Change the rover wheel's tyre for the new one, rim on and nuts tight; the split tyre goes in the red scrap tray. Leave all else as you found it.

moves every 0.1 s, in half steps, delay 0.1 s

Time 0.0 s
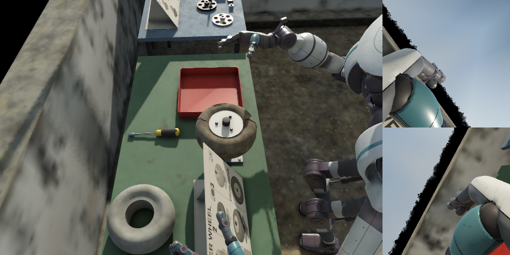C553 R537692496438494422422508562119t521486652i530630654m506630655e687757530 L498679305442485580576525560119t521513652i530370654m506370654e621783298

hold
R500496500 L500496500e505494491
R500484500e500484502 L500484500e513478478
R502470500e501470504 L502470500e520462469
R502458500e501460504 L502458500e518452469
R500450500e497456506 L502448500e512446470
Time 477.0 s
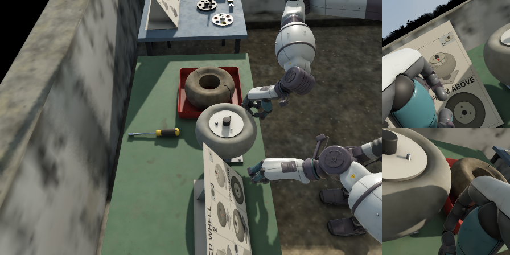C553 R555731441491599489419499558000t524547633i527571636m509554579e607663543 L549720363473596512596527504006t524461633i526423636m508446593e642654256

R476382489500470498500e505430520 L513566598503478470500
R457404479500452498500e511440522 L510576574503484476500
R439430470500436500500e513454520 L505580548502490484500
R429464466498430500500e512474518 L503574524502494492500
R427490466496432500500e506492508 L502564510
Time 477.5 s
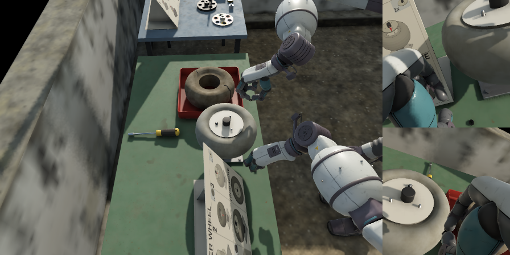C553 R546704437497599488403500525000t524547633i527571636m509556578e608647548 L553740385495599513597502522006t524461633i526423636m508446593e617666275

R431504468496438500500 L500546504500500500500
R439510472496446502500 L500532502
R453522479496458502500 L500518500
R466536485496470502500e496514494
R482540492496482500500
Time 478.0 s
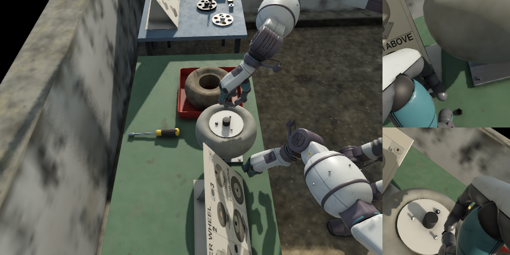C553 R530705429505599488404501471000t524547633i527571636m509556578e606646547 L554752387497599513597500523006t524461633i526423636m508446593e617673278

R494534498
R498522500
hold
R500502500500500502500
hold
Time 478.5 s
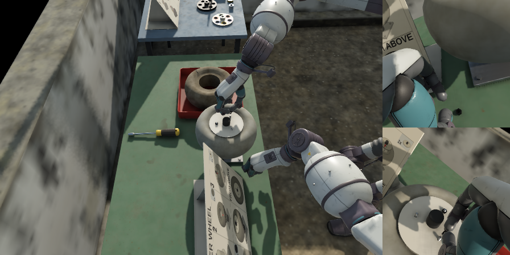C553 R527711428506599487407501464000t524547633i527571636m509556578e606649546 L554752387497599513597500523006t524461633i526423636m508446593e617672278

R500500500
R500502500
R502508500
R502516500
R502516500
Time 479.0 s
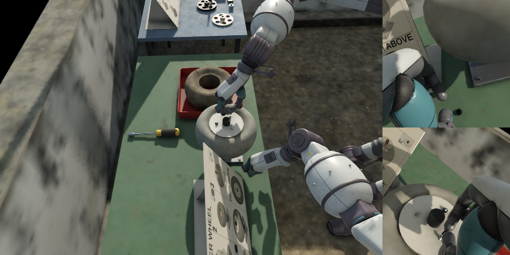C553 R527712428505599487407500464000t524547633i527571636m509556578e606650546 L554751387497599513597500523006t524461633i526423636m508446593e617672278

R502512500
R500506500
hold
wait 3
R500502500
R500504500
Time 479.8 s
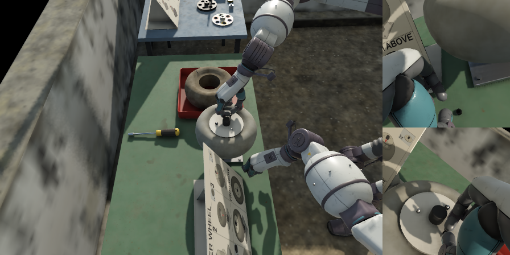C553 R528715428505599487407500464000t524547633i527571636m509556578e606651546 L554751387497599513597500523006t524461633i526423636m508446593e617672278

R500506500
hold
R500500500
hold
hold
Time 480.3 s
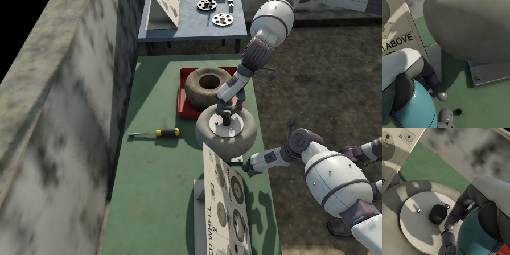C553 R528715428505599487407500464000t524547633i527570636m509556578e606652546 L554752387497599513597500523006t524461633i526423636m508446593e617672278

hold
hold
hold
Rt502507497i502491495
R502502496
hold
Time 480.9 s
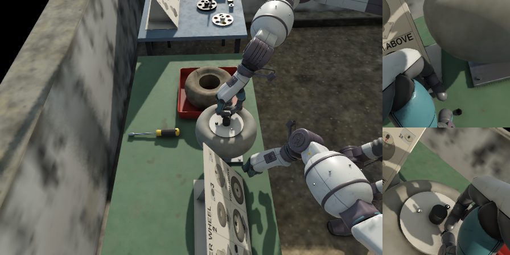C553 R528715427505599487407500464000t524546634i528570636m509556578e606652546 L554751387497599513597500523006t524461633i526423636m508446593e617672278

R500504496
hold
R500504498
R500504500t501509495
R500502502
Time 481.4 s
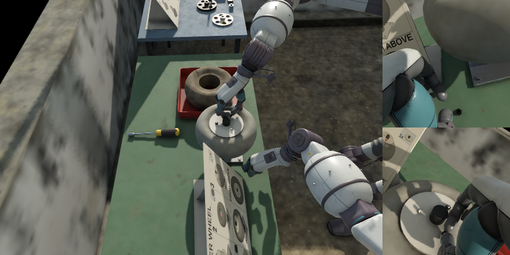C553 R527716427505599487407500464000t525545635i528569634m509556578e606652545 L554751387497599513597500523006t524461633i526423636m508446593e617672278

R500502502
R500504502
R502504502
Rt501510494i501494498
R502502502
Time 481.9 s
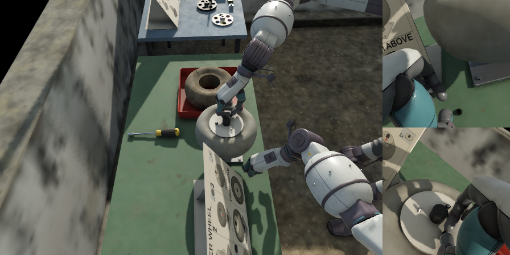C553 R528716427505599487407500464000t525545635i528568633m509556578e606652546 L554751387497599513597500523006t524461633i526423636m508446593e617672278

R504502500
hold
R502504498
R502504496
R500504496
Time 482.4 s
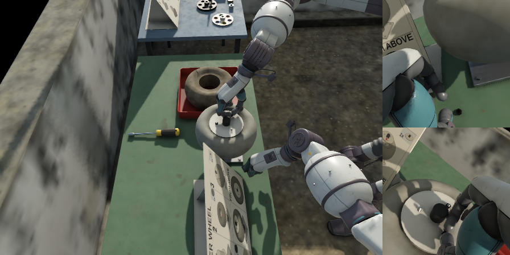C553 R528716428505599487407500464000t525545635i529568633m509556578e607652546 L554751387497599513597500523006t524461633i526423636m508446593e617672278

hold
Ri500495499
R498502498
hold
hold
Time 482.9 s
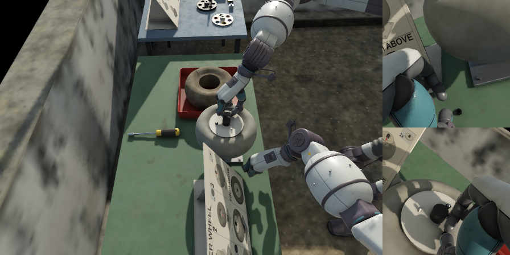C553 R528716427505599487407500464000t525545635i528567633m509556578e606652546 L554751387496599513597500523006t524461633i526423636m508446593e617672278

hold
R502504500500536500500t501512493i500496500e496524490
R504504502500572500500
R508506502502590500500
R508506498502598500500e454522431
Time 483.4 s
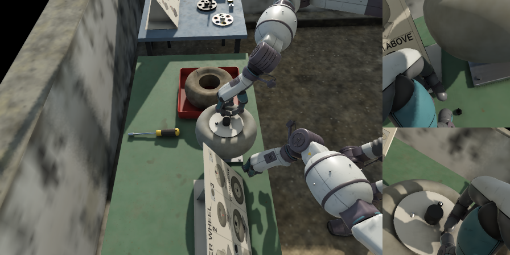C553 R528716428501599485400500498000t524545635i527569635m509556578e605656544 L554751387497599513597500523006t524461633i526423636m508446593e617672278

R506506494504604500500e444520412
R504504492504606500500i501493497
R504504490504606498500e443530382
R504504490506602498500e445496387
R504502490506598498500e443434392
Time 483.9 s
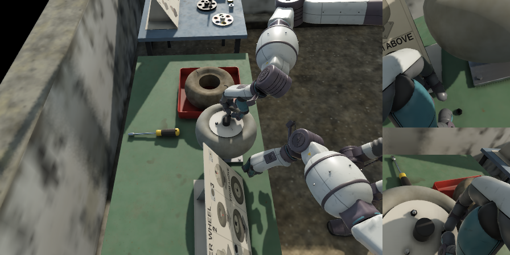C553 R529717427489599489442502581000t524547633i527570637m509556578e593664521 L554752387497599513597500523006t524461633i526423636m508446593e617672278

R502502490506594498500e447392397
R498500492506588498500e459398405
R498500496504556498500t501508496i502491495e478442441
hold
hold
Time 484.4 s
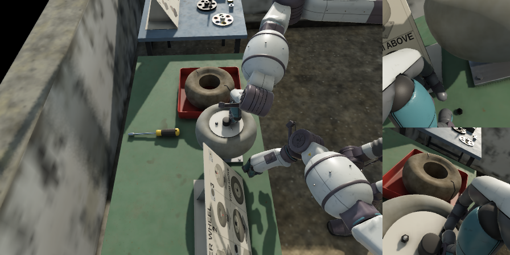C553 R530716425485599501507500600000t525549631i527571637m509556578e582645499 L554752387497599514597500523006t524461633i526423636m508446593e617672278

hold
R496502502t500505498i501493495e500490498
R494502504500494500500t500502499i500498498e500472502
R494502506500460500500t500499500i500501500e507450528
R496502508500424500500
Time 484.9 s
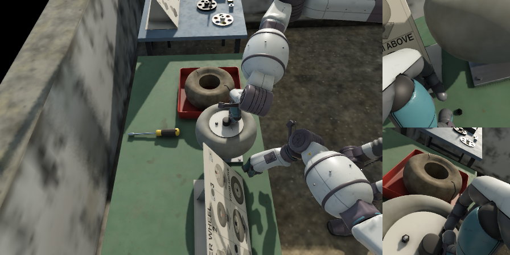C553 R529716425486599500501500600000t524549631i527571637m509556578e581641498 L554751387496599514597500523006t524461633i526423636m508446593e617672278

R496502510498404500500t501498500i500501500e526454579
R496504510498396498500t501499500i500502500e537466599
R494502508498394500500t501497500i500503500e545484609
R494502504498392500500m500500501e551494611
R494500502496392500500t500498501i500502499m500499505e557492608
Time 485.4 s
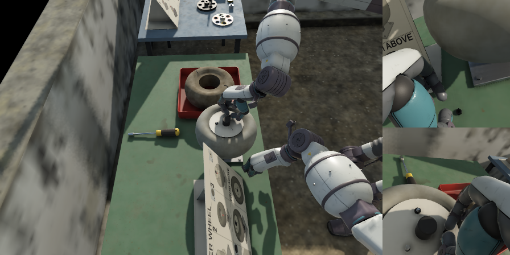C553 R528717427491599491427500569000t525546631i527574637m509556578e589632518 L554751387497599514597500523006t524461633i526423636m508446593e617672278

R496498502496394502500i500500499m500498509e557488594
R496498502494404502500t499499502m500498509
R496498500494416500500i500499499m500500507e538494555
R496500500496428500500m500500505
R496498500496454500500m500500504e514486518
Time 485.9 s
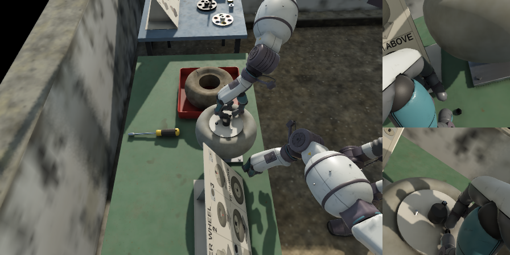C553 R528717427504599488403501477001t524543633i527574636m509554589e601629538 L554752387497599513597500523006t524461633i526423636m508446593e617672278

hold
hold
R500502500498500500500
Rt500501500i500499500
Rt500505500i500495500
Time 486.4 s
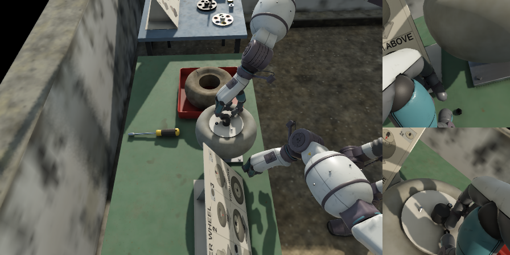C553 R527717427505599487407500464000t524543633i527574635m509554592e602627541 L554751387497599513597500523006t524461633i526423636m508446593e617672278

R500500500
Rt500504500i501495500
R500500500500502500500t500501499i500499499
Rt501502498i501497498m500500498
Rm500500497
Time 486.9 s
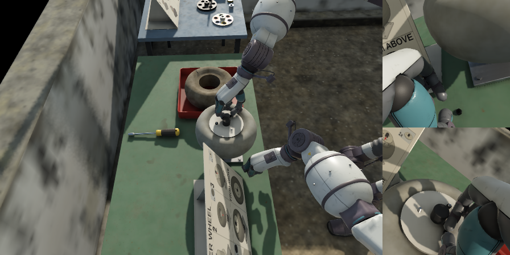C553 R527717427505599487406500465000t524546633i527571636m509554592e602627541 L554751387496599513597500523006t524461633i526423636m508446593e617672278

Rt501504498i501496498m500500496
R500500500500502500500m500500497
Ri500496499m500500498
R502502500500504500500
R504502500500530500500m500500498e496526498
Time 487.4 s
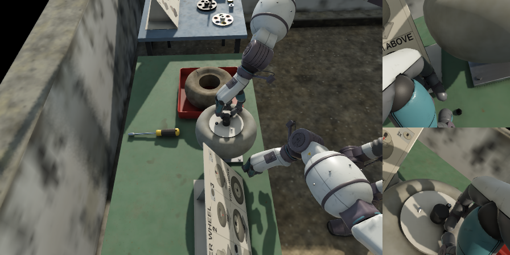C553 R527717427505599487406500466000t524546633i527570635m509554588e602627541 L554751387497599513597500523006t524461633i526423636m508446593e617672278

R504502500500562500500t501505498i501495498
R506504500500582500500m500500497e471524461
R506504500502596500500t501506497i501494497
R506504498504604500500e446514413
R506504496504608500500t501507497i501493497m500501498e441514396
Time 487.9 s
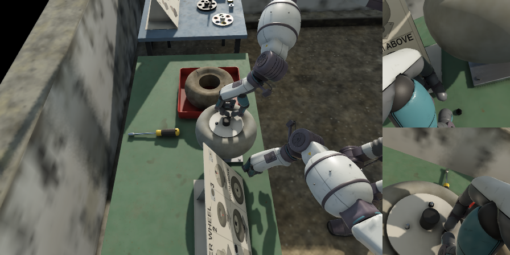C553 R528717427496599485406501533000t524546633i527570635m509554585e597633534 L554751387496599513597500523006t524461633i526423636m508446593e617672278

R504504494504608498500
R504504494504606498500t501509496i501493496m500501497e451532391
R502504492504606498500e457510389
R502504492504606498500t502510495i502492496m500500498e463462381
R500504494504586498500e475444403
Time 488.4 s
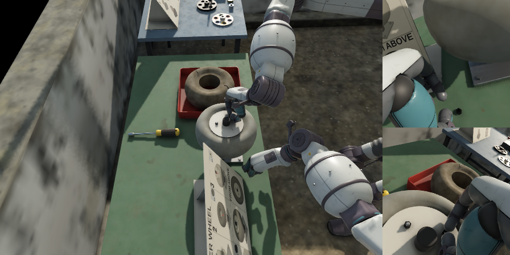C553 R529717426486599495477502597000t524546633i527570635m509555581e584638508 L554751387496599513597500523006t524461633i526423636m508446593e617673278

R498502496504546498500t502511495m500500498
hold
hold
hold
R498500500500500500500
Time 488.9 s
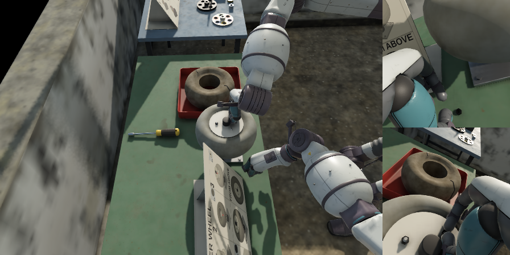C553 R530717426486599500507501600000t524546633i528570636m509555579e581631495 L554751387496599513597500523006t524461633i526423636m508446593e617672278

hold
hold
hold
R500500500
hold
hold
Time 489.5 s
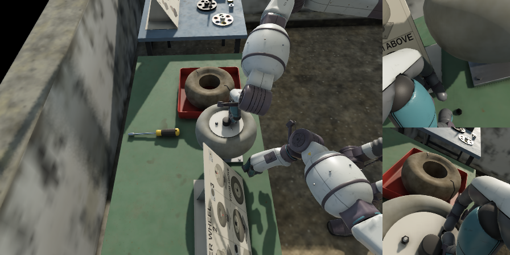C553 R530717426486599500507501600000t524547633i528570636m509555579e581631495 L554751387496599513597500523006t524461633i526423636m508446593e617672278

hold
R498502502t501507496i500493496e500494498
R498504502500492500500t500503499i500498499e502472498
R496504506500458500500t500499500i500501500e508454518
R496504508500420500500e517452548
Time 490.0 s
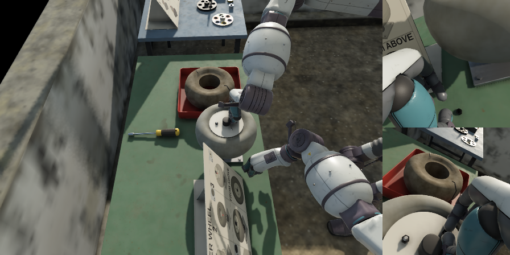C553 R529717426486599500500501600000t524546633i527570635m509555579e581628495 L554751387497599513597500523006t524461633i526423636m508446593e617672278

R496504510500400500500t501499500i501501500e526472579
R496504508498396500500t501499500i500502500e535484599
R496502506498394500500t500497500i500503500e543480607
R496502504498392502500e549486605
R496500502496392502500t500498500e553490605
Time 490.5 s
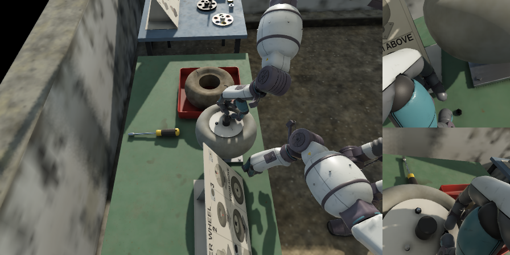C553 R528717427491599490426500567000t524544633i528572636m509555579e589620515 L554751387496599514597500523006t524461633i526423636m508446593e617672278

R496498502496394500500m500500501
R496498500496406500500t500501500i499500500m500499506e544492571
R496500500494418500500t500501500m500498509
R496496498494430500500m500499509e523480527
R498498500496458502500m500500507
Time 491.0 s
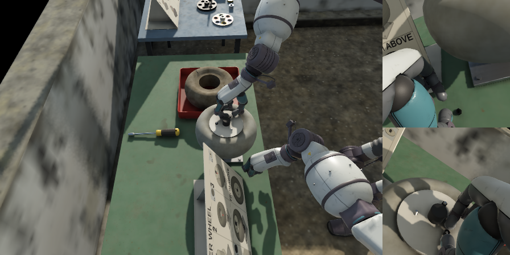C553 R528717427503599488402501482001t524543633i527574636m509554585e600617534 L554751387497599513597500523006t524461633i526423636m508446593e617672278

R498496500496484502500
R500502500
Rm499500501
Rt500502500i500498500m499500502
Rt500505500i501495500
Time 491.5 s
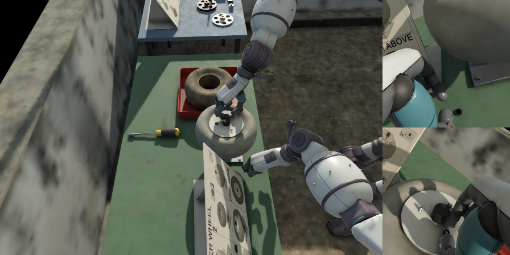C553 R527717427505599487407500464001t524543633i527574636m509554592e601615536 L554751387497599513597500523006t524461633i526423636m508446593e617672278

R500500500500502498500
Rt500504500i500499500
Rt500501498i500498498m500500499
Rt500502498i500496498m500500497
R500500500500502500500t501503498i501495498m501500496
hold
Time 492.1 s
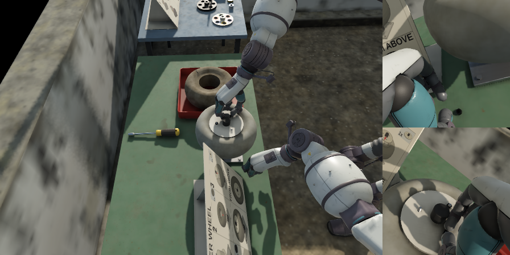C553 R527717427505599487406500465000t524546633i527571635m508554591e601615536 L554751387497599513597500523006t524461633i526423636m508446593e617672278

Rm500500497
Rt501504498i501495497m500500497
R502502498500506500500t501505498i501494497m500500497
R504502500500536500500m500500497e494544508
R506502502500568500500
R506502502502588500500t501506497i501493496m500501497
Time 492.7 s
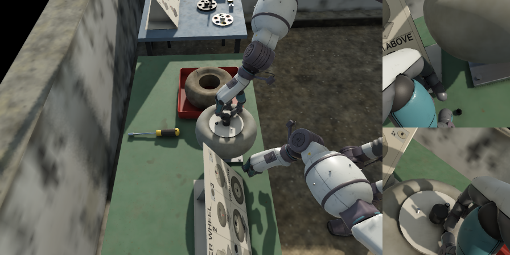C553 R527717427505599486404500471000t524546633i528571636m509554586e601618536 L554751387496599513597500523006t524461633i526423636m508446593e617672278

R506502498502598500500e456514433
R506502496502604500500
R506502496504608500500t500508496i501492496m500500498e445514397
R506502496504608498500e447512385
R504502494504606498500t501509496i502491496m500500497e453510383
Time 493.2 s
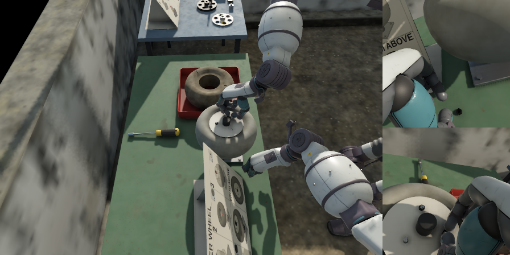C553 R529717427491599487422502563000t525546633i527570635m509555583e590625520 L554751387496599513597500523006t524461633i526423636m508446593e617672278

R502502494506606498500e461520393
R502502494504606498500e469516401
R500502494504580498500t501510495m500501498e480500421
R500502498504536498500
hold
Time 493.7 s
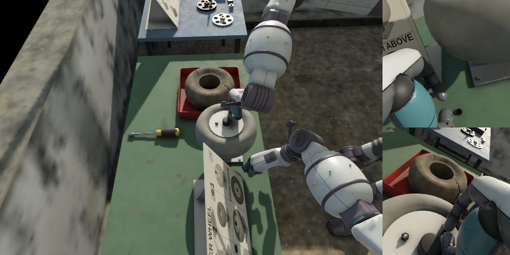C553 R530717426486599499503501600000t525545634i528570635m509555580e581628496 L554751387497599513597500523006t524461633i526423636m508446593e617672278

hold
hold
Rt500505498i500496498e500488494
R498502502500494500500t500499500i500500501e502478498
R496502504500456500500i500501500e509470522
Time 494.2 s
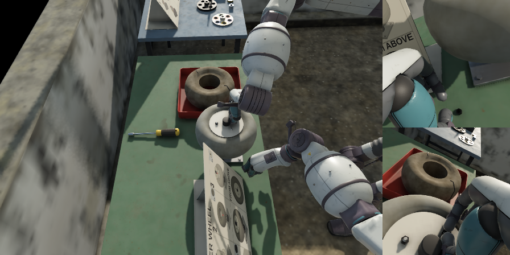C553 R530717426486599501506500600000t524546634i528569636m509556578e581626494 L554752387497599513597500523006t524461633i526423636m508446593e617672278

R496502506500416500500e520460557
R496502508498398500500t500498500i500502499
R498502508498394500500t500498500i500502500e535468591
R496500506498394502500t500497500i500503500e543468601
R496500504496394502500e547482601
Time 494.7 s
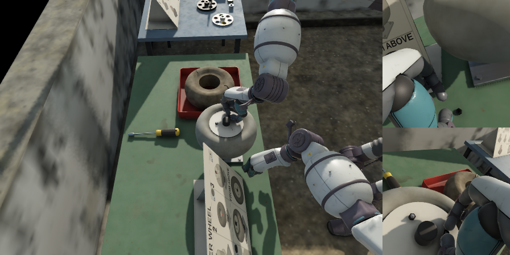C553 R529717427490599492439500579000t524543634i528572635m509556578e587617508 L554751387496599514597500523006t524461633i526423636m508446593e617672278

R496500502496394500500t500499500m500499505e551490603
R494498502496394500500t500501500i499501500m500500507e551494593
R494496502496404502500i499500500m500500507
R496500502494418502500m500500507e531488545
R496498498494432500500m500499506
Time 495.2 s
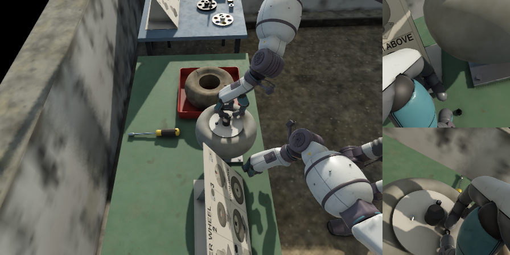C553 R528718427501599488400501503002t524542633i527574635m509555584e598613531 L554751387496599513597500523006t524461633i526423636m508446593e617672278

R496496498496462500500m500499505
hold
hold
hold
Rt500503500i500497500m500500502e502514510
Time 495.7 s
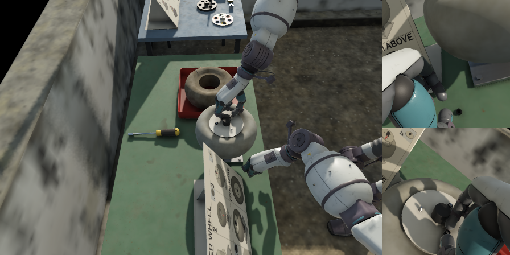C553 R528717427505599487407500464001t524543634i527574635m509554591e601610533 L554751387497599513597500523006t524461633i526423636m508446593e617672278

R498498500t500505500i501495500
Re502520512
Rt500504500i500500499
R500502502498502500500t500501499i500498499m500500499
Rt500502498i500497498m500500497
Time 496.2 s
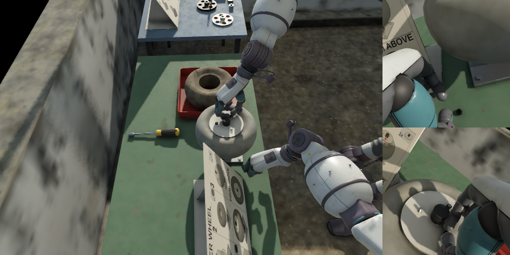C553 R527717427505599487407500464000t524546634i527571636m509554593e601614535 L554751387496599513597500523006t524461633i526423636m508446593e617672278

R500502500t500503498i500496499m500500496
Ri501495498m500500496
Rt501504497m500500496
R502502500502508500500t501505497i501495498m500500496e498514502
R504504500502536500500i501494498m500500496e494548510
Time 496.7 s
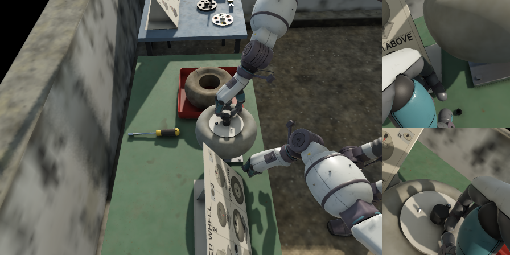C553 R527717427505599486406500465000t524546633i527571635m509555588e601614536 L554752387497599513597500523006t524461633i526423636m508446593e617672278

R506502502500566498500t501506497i501494497m500500497
R506502502500588498500
R508502498502600500500t500507497i501493497m500500498e456514433
R508502496504606500500i501493497m500501497e448506411
R506502494504606500500t501508496i502492496e445512397
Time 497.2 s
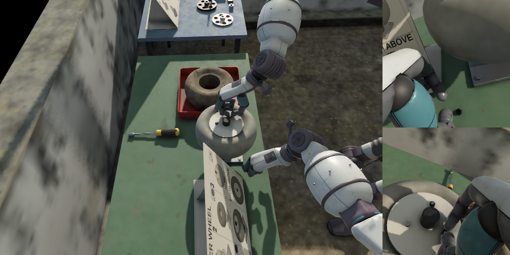C553 R528717428499599485402501518000t525546633i527570635m509555584e596623530 L554751387496599513597500523006t524461633i526423636m508446593e617672278

R504504494504606500500t501509496i502491496m500501498e449514393
R504502494504606498500e453514385
R502502492504608498500t501510495m500500498e461522395
R500504492504608498500e467522397
R498502494504578498500e480500423
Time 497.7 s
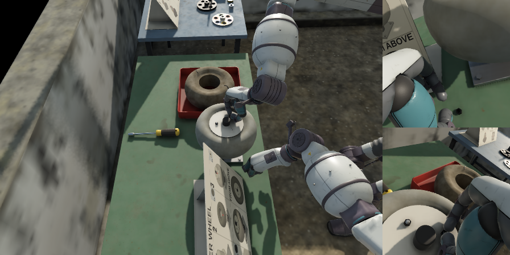C553 R530717427486599494472502596000t524546634i528569636m509556581e584628504 L554752387497599513597500523006t524461633i526423636m508446593e617672278

R498502498504536498500
hold
hold
R500500502500500500500
hold
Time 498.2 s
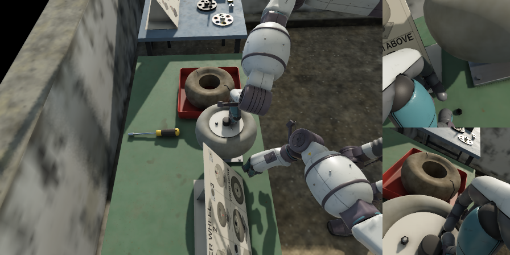C553 R530717426486599501507500600000t524546634i528569636m509556579e581628494 L554751387496599513597500523006t524461633i526423636m508446593e617672278

hold
hold
R500500500
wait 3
R498502502i501493496m500500499e500492496
R496502502500492500500t500504498i500497498e502482500
R496502506500456500500t500499500i500501500m500500501e509472524
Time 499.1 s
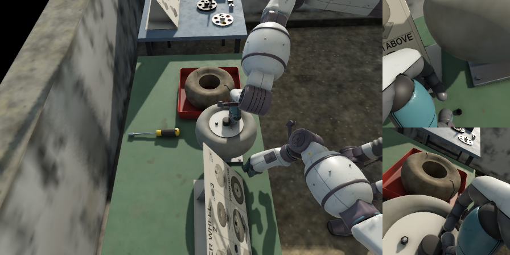C553 R530717426486599501507500600000t524546634i528569636m509556579e581627494 L554751387497599513597500523006t524461633i526423636m508446593e617672278

R494504508500416500500m500500501e520460557
R494502508498398500500e528458579
R496502508498394500500t501499500i500501500e535466595
R496502506498392500500t501498500i500502500e543474603
R494500504498392502500t500497500i500504500
